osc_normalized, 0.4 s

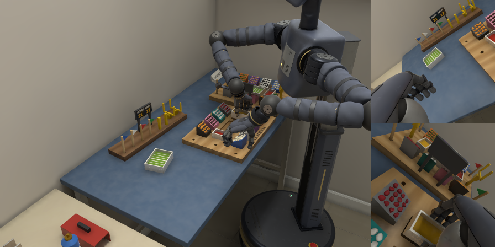R 281 -159 68, 1 0 -100, -56 -83 -1, 39, tips 15 20 124, 21 74 125, 4 74 125, -13 73 122, -28 72 109. L 381 329 214, 0 0 -100, -87 50 0, 62, tips 15 -9 124, 21 -85 125, 5 -85 125, -12 -85 122, -28 -88 109. Base. Camera 622 1395 976, -3 -85 -53, -100 6 -3

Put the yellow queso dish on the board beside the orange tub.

[-0.003, 0.001, -0.059, 0.015, -0.015, 0.022, 0.49, 0.000, 0.000, 0.000, 0.000, 0.000, 0.000, 0.000, 0.000, 0.000, 0.000, 0.000, 0.000, 0.000, 0.000, 0.000, 0.000, 0.000, 0.000, 0.000, 0.000, 0.000, -0.28, 0.000, 0.000, 0.000, 0.000, 0.000, 0.000, 0.000, 0.000, 0.000, 0.000, 0.000, 0.000, 0.000, 0.000, 0.000, 0.000, 0.000, 0.000]
